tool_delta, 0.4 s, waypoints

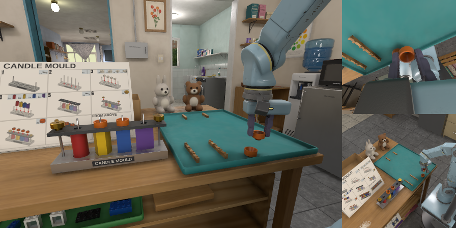R 224 165 431, 0 100 0, 99 0 -12, 31. Base. Camera 232, 0 25 97, 100 1 0

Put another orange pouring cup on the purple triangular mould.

R483400452500501443494 B500500500
